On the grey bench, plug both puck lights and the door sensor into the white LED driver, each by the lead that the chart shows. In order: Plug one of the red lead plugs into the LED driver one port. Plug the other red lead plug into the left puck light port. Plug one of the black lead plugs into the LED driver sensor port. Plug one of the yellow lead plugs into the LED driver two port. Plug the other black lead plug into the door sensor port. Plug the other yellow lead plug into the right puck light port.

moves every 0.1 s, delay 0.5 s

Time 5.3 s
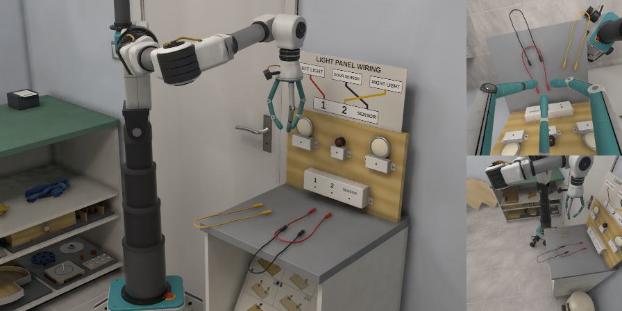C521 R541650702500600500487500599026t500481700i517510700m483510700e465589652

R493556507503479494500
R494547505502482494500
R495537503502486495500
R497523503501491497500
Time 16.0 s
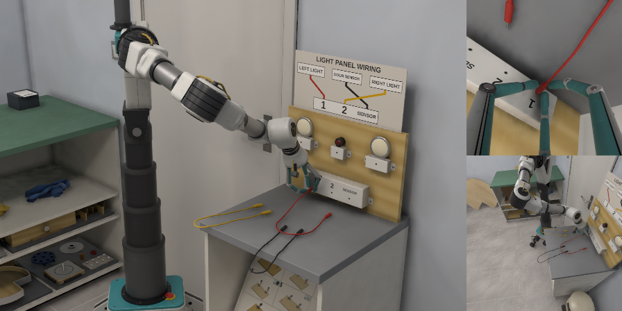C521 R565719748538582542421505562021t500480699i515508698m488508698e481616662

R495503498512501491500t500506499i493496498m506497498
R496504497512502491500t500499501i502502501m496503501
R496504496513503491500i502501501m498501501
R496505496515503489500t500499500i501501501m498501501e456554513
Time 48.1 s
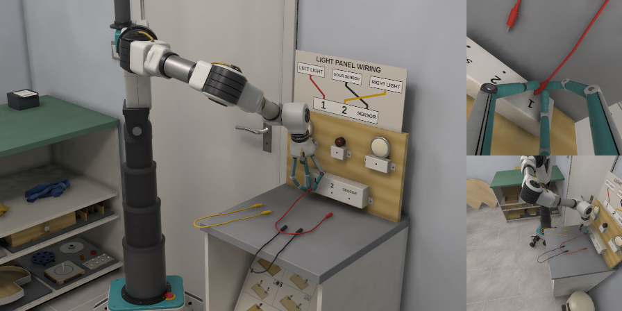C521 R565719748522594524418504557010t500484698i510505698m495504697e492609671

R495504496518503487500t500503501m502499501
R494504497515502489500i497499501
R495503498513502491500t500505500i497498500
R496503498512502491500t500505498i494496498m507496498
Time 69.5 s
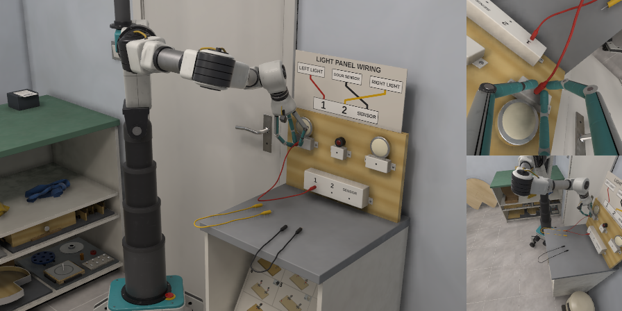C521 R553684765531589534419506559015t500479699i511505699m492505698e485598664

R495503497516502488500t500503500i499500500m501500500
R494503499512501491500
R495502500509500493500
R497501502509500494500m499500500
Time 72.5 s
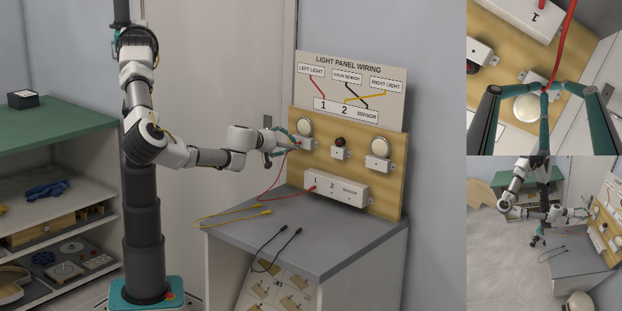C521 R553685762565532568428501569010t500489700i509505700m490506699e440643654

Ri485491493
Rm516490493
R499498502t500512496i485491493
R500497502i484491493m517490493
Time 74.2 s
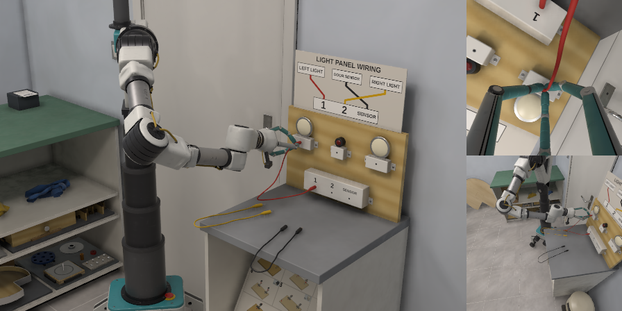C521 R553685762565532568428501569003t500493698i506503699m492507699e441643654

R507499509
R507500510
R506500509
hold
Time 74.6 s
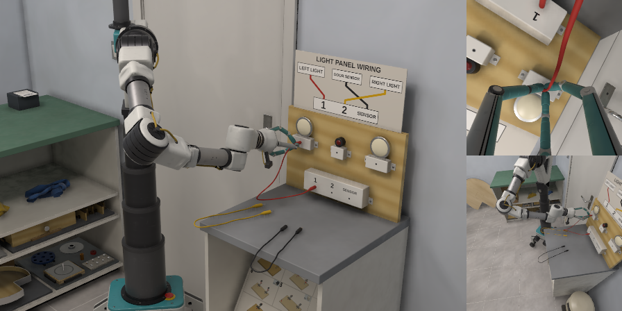C521 R553685762565532569427501569002t500494698i506503699m493507698e441643654

hold
R505499509
hold
hold
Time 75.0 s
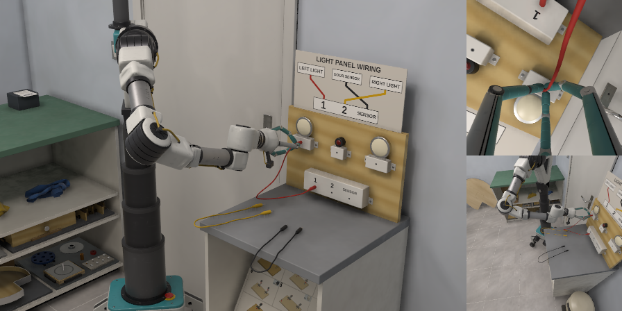C521 R554685763565532568427501569003t500494698i506503699m493507698e443643655

hold
hold
hold
R502499505
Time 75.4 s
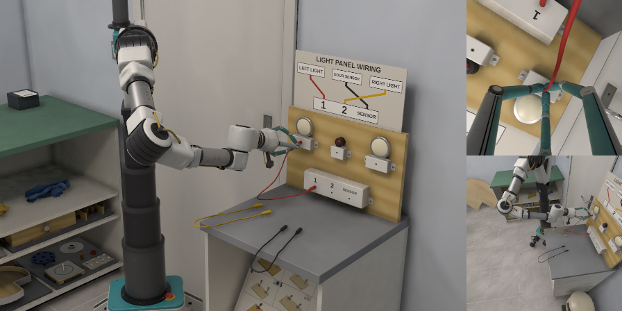C521 R554685763566532568428501569003t500494698i506503699m493508698e444643655

R499499502
R497499500
R497499500t500523490m529480484
R497499500t500515494i479489489m520485490
Rt500499499i497499497m503495498
Rt500489501i509506500m491502501
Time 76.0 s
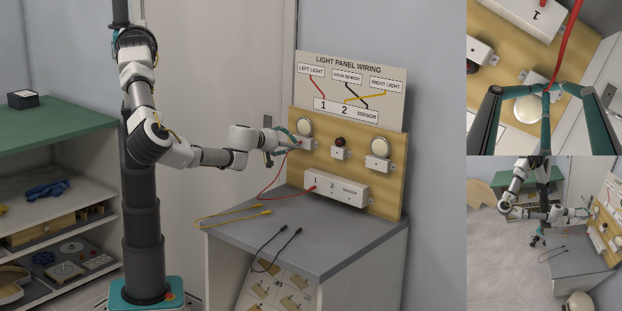C521 R554685763566532568428501569003t500494698i506503699m493508698e444642655

Rt500487502i511507501m489503502
Rt500489502i511508502m489504502
Rt500496501i505503501m496502501
Rt500501500i501500500
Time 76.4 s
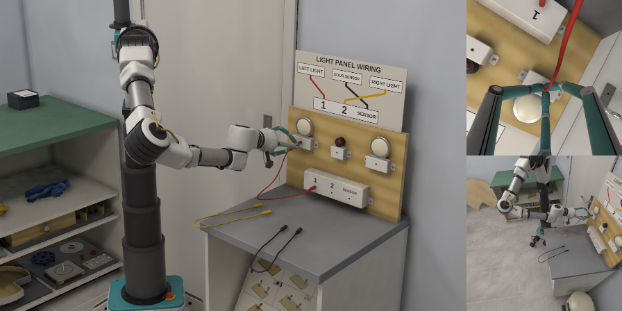C521 R553685763565532569427501569002t500493698i506503699m493507698e442643655

Ri499499500m501500500
R498497501499500501500
R496496499497500502500
R494493497495499504500
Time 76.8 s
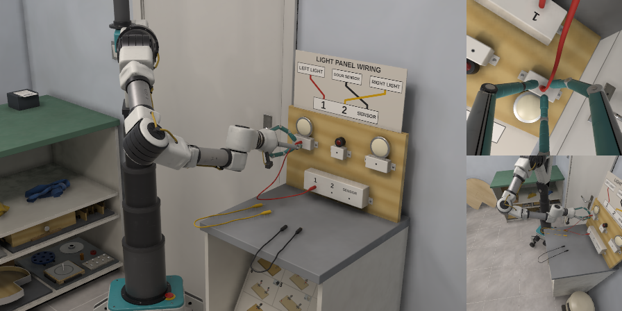C521 R553685763565532569427501569026t500480700i516509699m483509700e441643654

R492492495492499506500
R492491495492498507500
R493491493492499506500
R494492492493500506500
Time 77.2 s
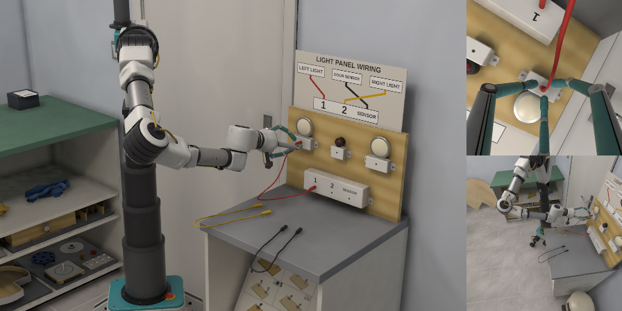C521 R553685762565532568428501569026t500481700i517510699m483510700e441643654

R494492492493500505500
R495492492492500506500
R496492490491500506500
R495493488490499508500
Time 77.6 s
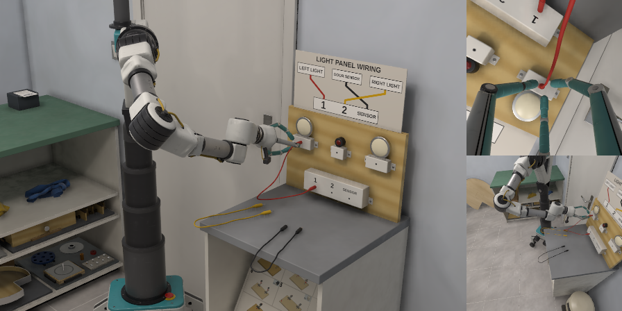C521 R551684761562540567427501568026t500481700i517510700m483510700e448629650

R494495486489499509500
R492496485488498510500
R492496482485498512500
R493495479482497514500
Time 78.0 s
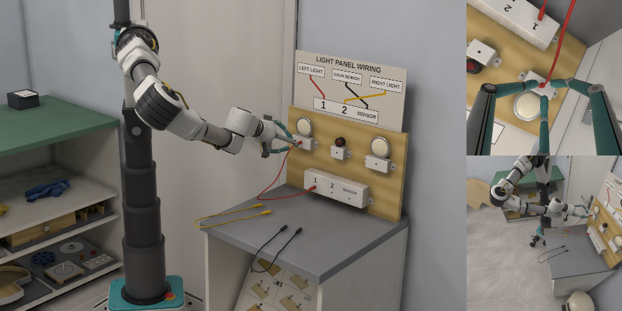C521 R549682758560549564426502567026t500481700i517510700m483510700e452616648

R493495477481497516500
R495495477480496517500
R496495476480496517500
R498495476480497517500
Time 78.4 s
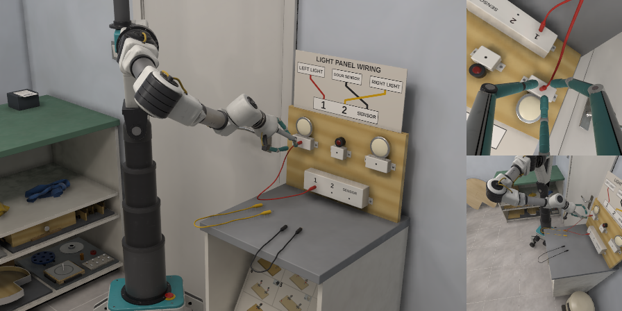C521 R548681753555560558426503567026t500481700i517510700m483510700e452608647

R499495475480497517500
R500495475480498517500
R501495475480497516500e533494513
R501495476480497515500
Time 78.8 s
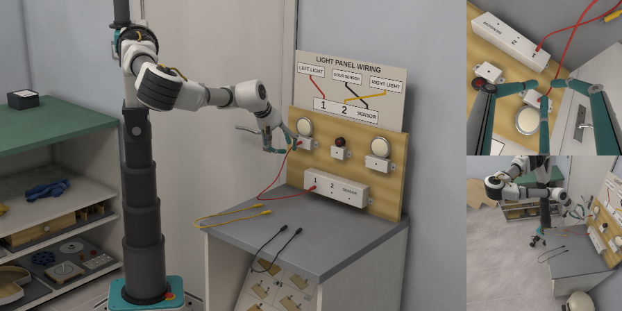C521 R546681745542578547423503564026t500481700i517510700m483510700e453604647

R501496477481497514500
R500497481485498512500
R500497489490499508500
R499498495
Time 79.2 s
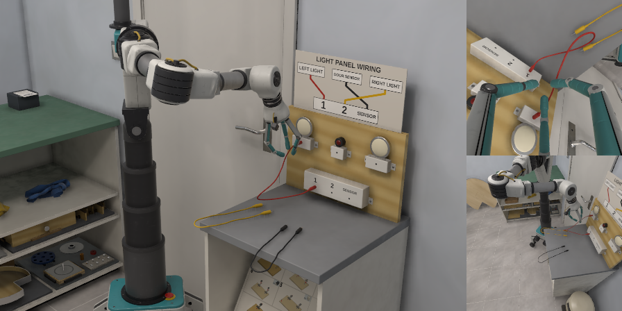C521 R545681735525592530420502561026t500481700i517510700m483510700e462601650

hold
hold
hold
R497501492500499500500
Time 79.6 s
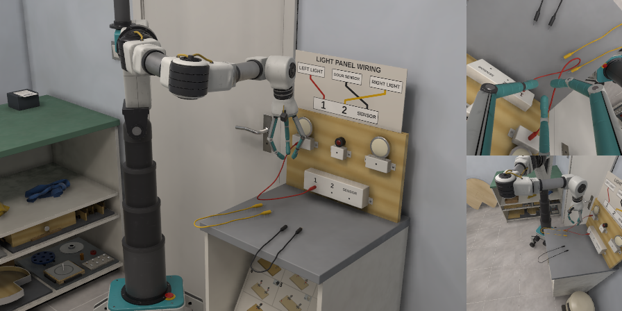C521 R544681726509599511418501558026t500481700i517510700m483510700e472599655

R494503482499498500500
R490505468499497500500
R486507457498495501500
R484511448498494501500
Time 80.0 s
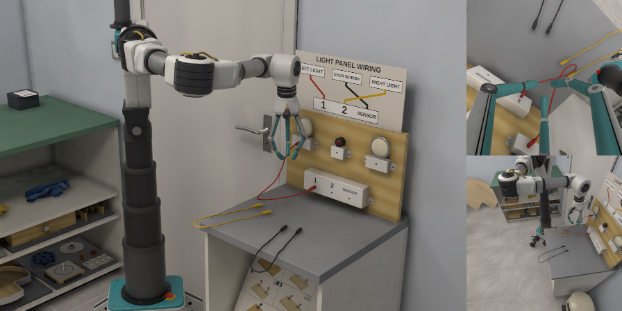C521 R544680724505600507418500557026t500481700i517510700m483510700e474598656

R483515443498493501500
R483525444497493501500
R485535449497493501500
R489548462497493501500
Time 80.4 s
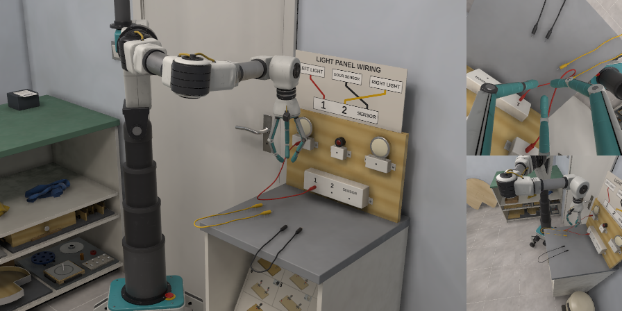C521 R543681720505600506417501556026t500481700i517510700m483510700e471599654

R493557476497493502500
R497562490497493501500e514509505
R500563499497493501500
R504556505497494500500
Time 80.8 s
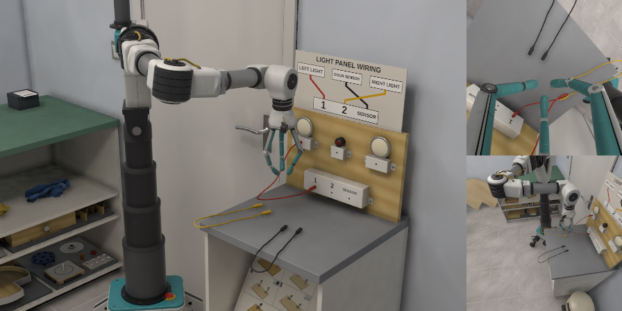C521 R538686702503600505413501550026t500481700i517510700m483510700e459601649

R506548509498496500500
R507537510499497500500
R506527510
R504516507
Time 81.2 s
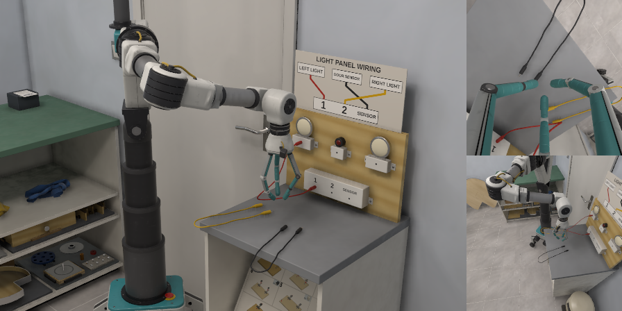C521 R535703692501600502410500543026t500481700i517510700m483510700e457604648

hold
hold
hold
hold
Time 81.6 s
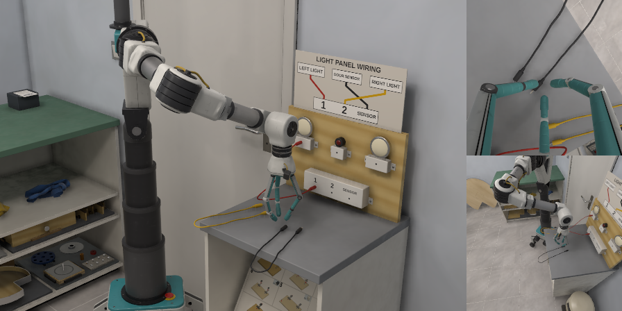C521 R537720694500600500407500538026t500481700i517510700m483510700e465607652

R499503502500501500500t500503499i497498499m504498499
R498508503500502500500t500508498i491495497m510494497
R498511503t500503499i497498499m503498499
R498512502500502500500t500498501i502501501m497501501
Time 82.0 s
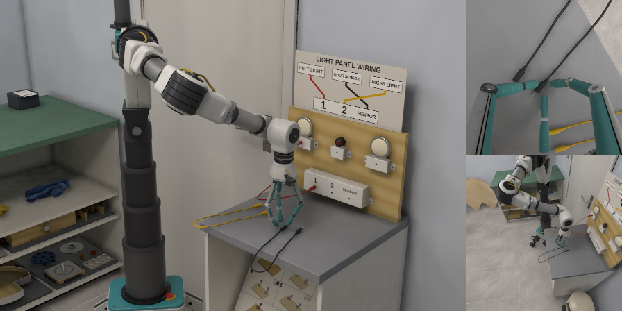C521 R538725695500600500407500537026t500481700i517510700m483510700e468609653

R499509501m495503502
R499508501t500499501i501501501m499500501
R499506501t500505498i494497498m507496498
R499505501t500501500i499500500m501500500
hold
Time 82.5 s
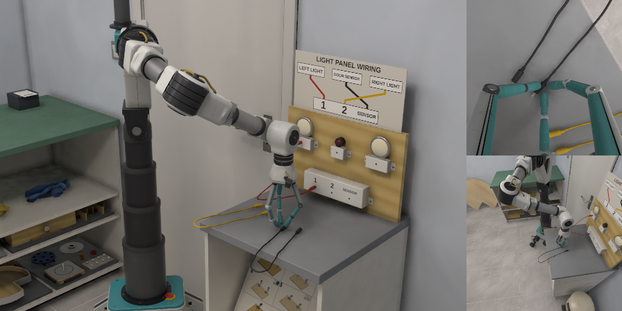C521 R538727696500600500408500539012t500487698i511506698m490506698e469609654

R499503500i503501501m497501501
Rt500497501i500500501
Ri498498501m498501501
Rt500497501
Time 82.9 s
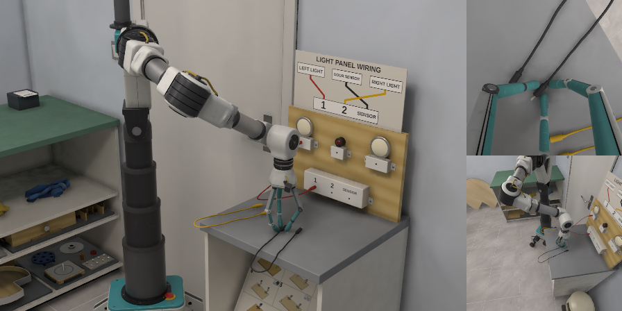C521 R538730696500600500408500540017t500484699i513508699m487507699e470611655

Rt500498501i498498501
Ri497498501
Ri497497501
hold
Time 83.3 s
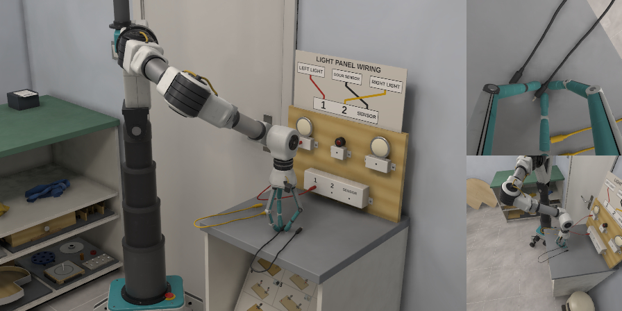C521 R538730696500600500408500540015t500486699i512508698m488507698e470611655

Ri497497500
Ri496497500
hold
Rt500499500i501499500
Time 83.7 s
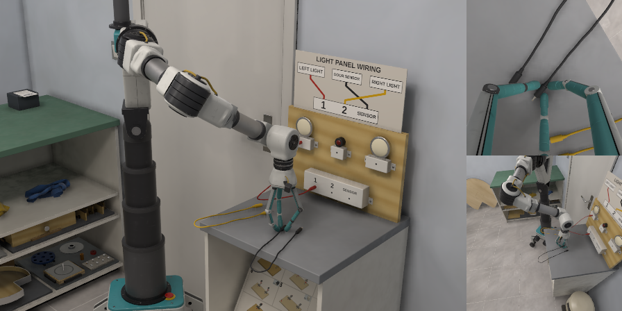C521 R538730696500600500408500540015t500485699i511507699m488507699e470611655

Rt500506498i494495497m508495497
Rt500513496i486491494m516490494
Rt500518494i480487491m520487491
Rt500516495m514489494
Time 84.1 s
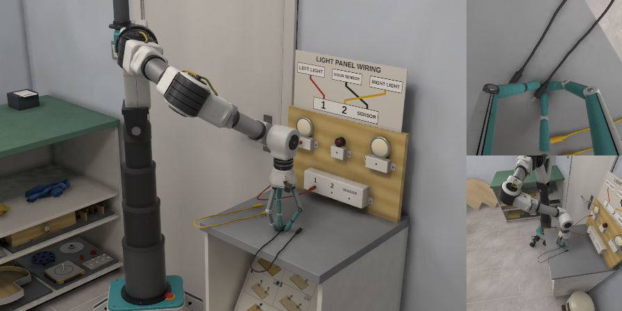C521 R538730695500600500408500540014t500485699i509506699m487508699e470611655

Ri484487492m512489494
hold
Ri485486492
hold
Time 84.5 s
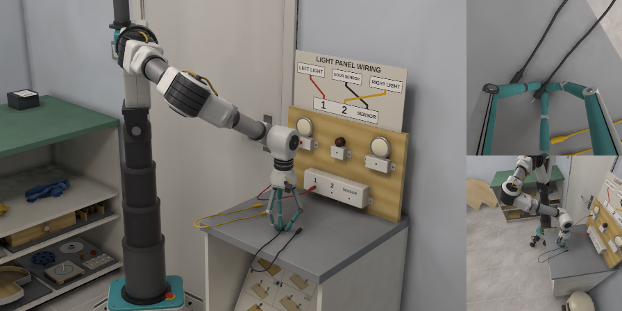C521 R539730695500600500408500540008t500486698i506505698m492506697e470611655

hold
R497497502i486485492m511489494
R497492502
R498484502500500500500
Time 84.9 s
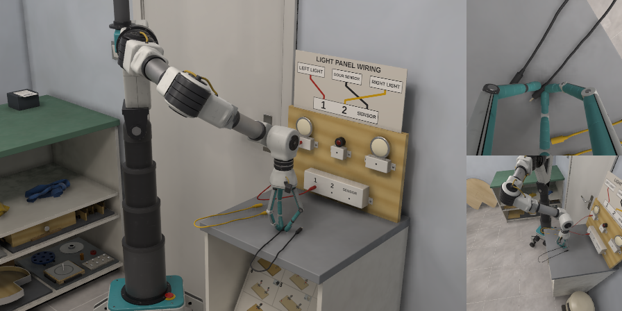C521 R539730695501600500408501540005t500487698i504505697m494505697e470611655

R501476502500501499500i491487494m508491496
R508471504501503499500t500513495i495489496m505493498
R516471507502504499500m504493498
R529474511503505498500t500514495i495488496e514493507
R539479514503505498500
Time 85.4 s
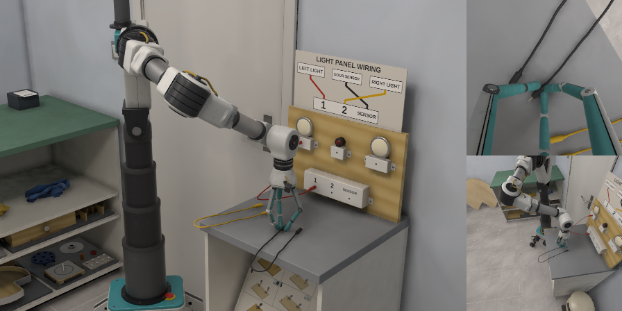C521 R538730696500600500408500540005t500486699i503504697m493504697e470611654

R546485516503506497500
R551489518504506497500
R553492519504506497500
R554493520504506497500
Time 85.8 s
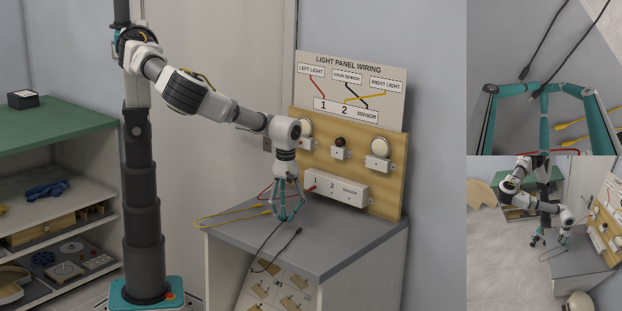C521 R542721697502600501410501543006t500486698i504504697m493504697e469609654

R550497521503506497500t500515495i495487496m503493498e533504527
R546500522503506497500e532504528
R537505522502506497500
R529507521502505497500
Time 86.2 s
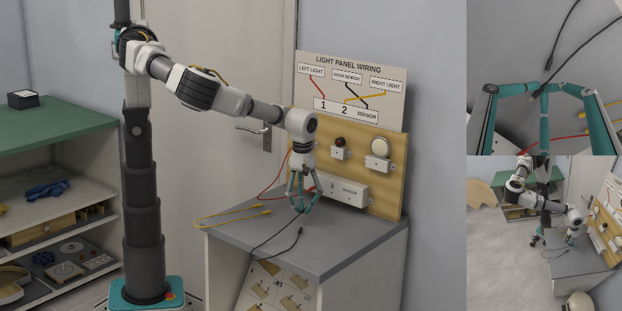C521 R557717701504600505412502548006t500486698i504504698m493504697e477608658

R521509519
R514508515
R508506511
hold
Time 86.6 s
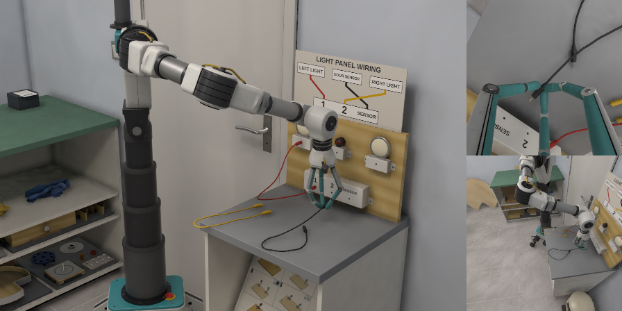C521 R573716708507599508416502554006t500486698i504504698m493504697e488609667

R500499503500500499500t500516495m502492499
hold
hold
hold
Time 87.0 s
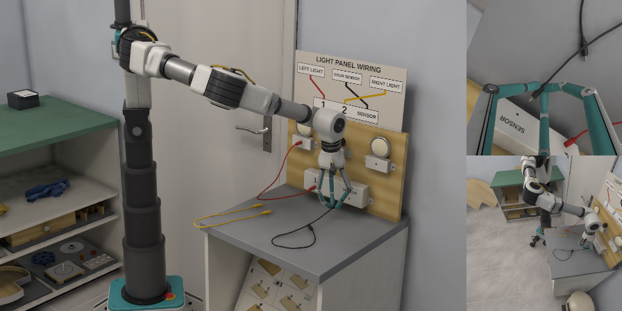C521 R581719713509599510418502557006t500486698i504504698m493504697e495611673

hold
hold
hold
hold
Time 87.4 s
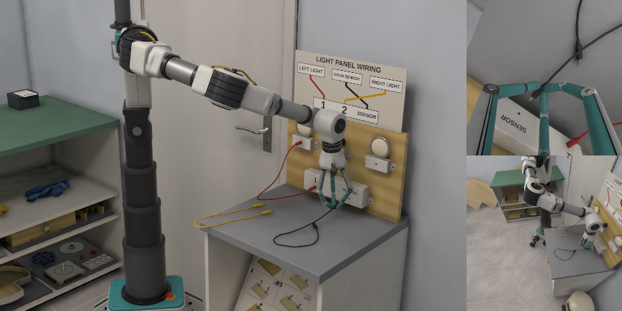C521 R582720714510599510418503557006t500486699i504504698m492504698e495612674

hold
hold
Ri496488496m502492497
hold
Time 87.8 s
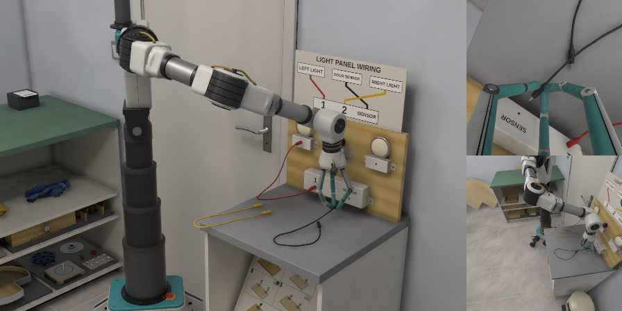C521 R582720714510599510418503557006t500486699i504504698m492504698e495612674

hold
hold
hold
hold
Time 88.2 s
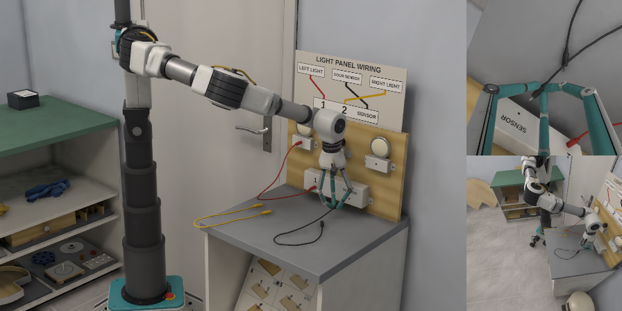C521 R582720714510599510418503557006t500486699i504504698m492504698e495612674

hold
hold
hold
hold
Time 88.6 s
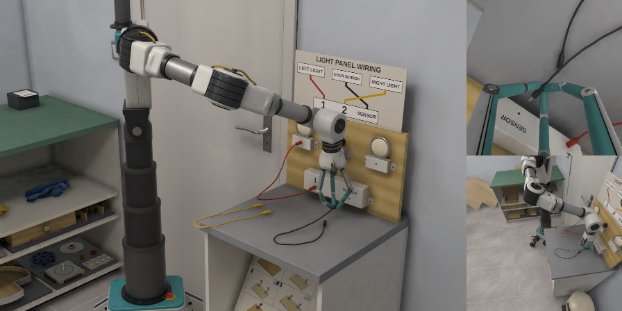C521 R582720714510599510418503557006t500486699i504504698m492504697e495612674

hold
hold
R504499507500498500500
R510499513500496500500
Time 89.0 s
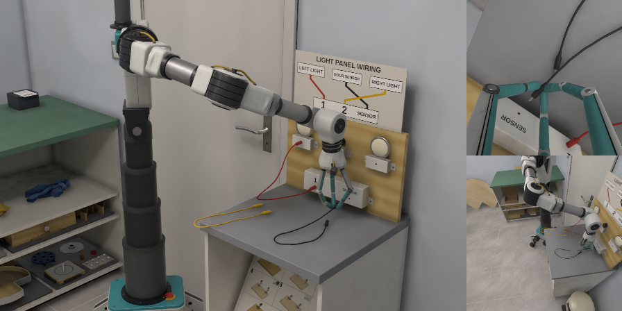C521 R582720714510599510418503557006t500486699i504504698m492504697e495612674

R514499517500495500500
R514499518500495500500
R512499515
R509499513
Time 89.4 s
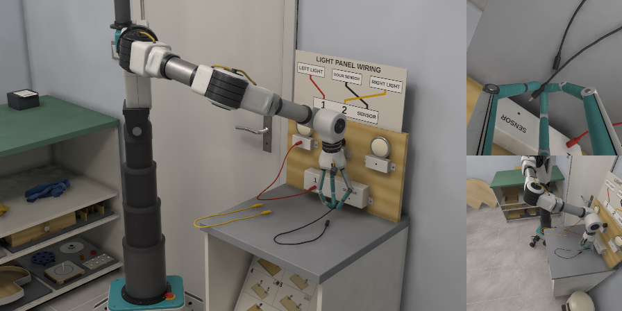C521 R582720714510599510418503557006t500486699i504504698m492504697e495612674

R506499509
R504499508
R502498505500500499500
R501496503501500498500t500516494m501492499
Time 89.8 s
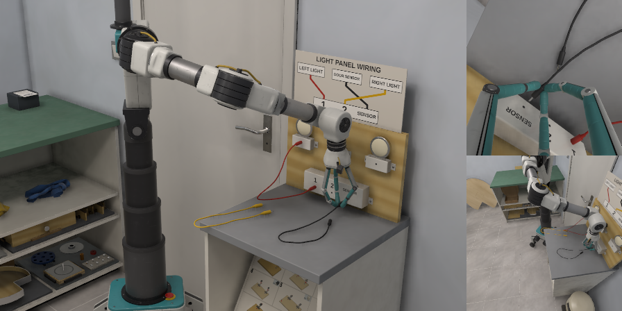C521 R586720719509599510415503553006t500486699i504504698m492504697e499613678

R501495502503500497500
R500494502504500496500
R500495503504500496500
R501495504503500496500
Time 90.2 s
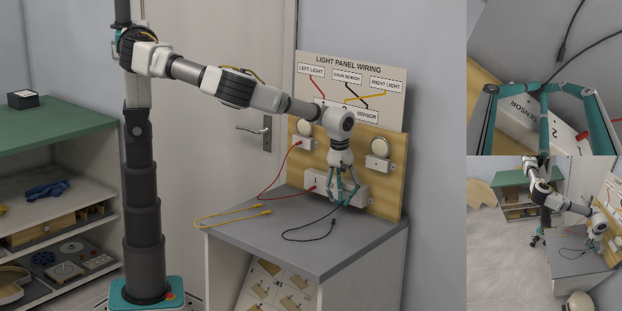C521 R589720722509599511415502552006t500486699i504504698m492504697e501614682

R502496505503500497500
R502496505t500517494i494487496m503491498
Rt500519493i492485495m505490497
Rt500520492i490484493m507489495
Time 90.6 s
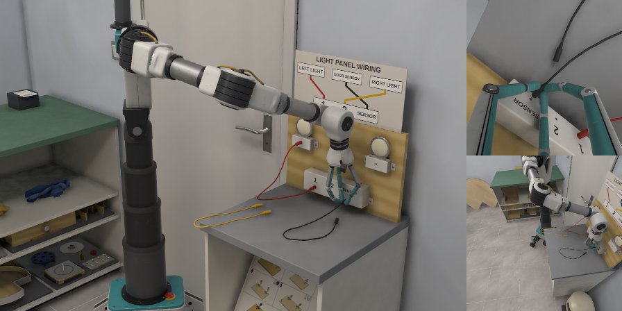C521 R589719722512598513415504552006t500486698i504504698m492504698e501614681

Ri489483492m508488494
Rt500519493m508488495
Rm507488495
hold
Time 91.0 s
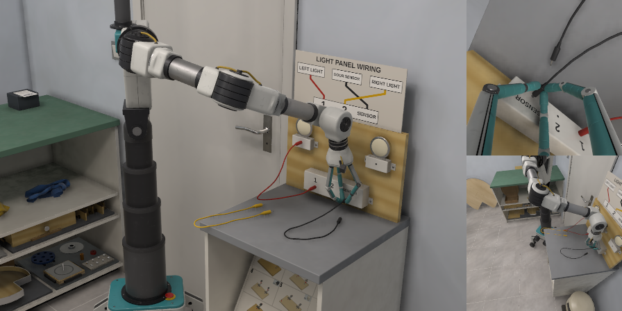C521 R590719723515598516415504552006t500486698i505504698m492504698e499614679

hold
Ri490482493m506489496
R499498502501500499500t500511496i493490496m504493498
R498498501503501497500t500502500i499498500m501499500
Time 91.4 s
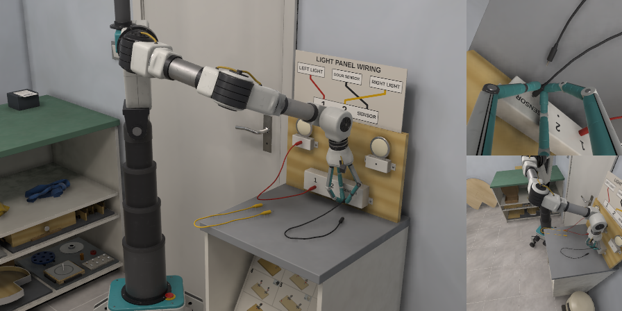C521 R590719723515598516415504552005t500486698i504504698m493503698e499614679

R497498499507501495500t500499500i501500500m499500500
R496499498512502491500t500499500i501501500m499501500e480503478
R495500496517503489500t500499499i501501499m498501499
R494502495519504487500t500498500i502501500m497501500
